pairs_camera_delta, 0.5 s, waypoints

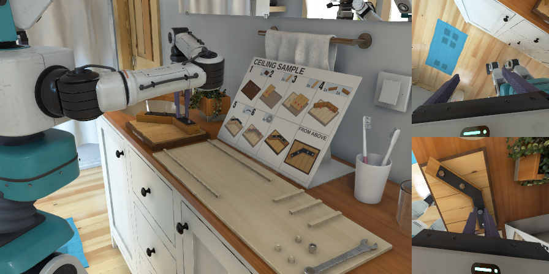R -82 -82 1227, 1 93 36, 99 -6 13, 19. L -646 -215 1184, 2 93 36, 90 14 -40, 128. Base. Camera 439, -1 -93 -36

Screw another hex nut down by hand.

R: position x=+0 y=+0 z=+0 rotation rx=-0.6 ry=-53.6 rz=-21.0 | L: position x=+0 y=+0 z=+0 | base forward=+0 left=+0 turn_left=+0.0
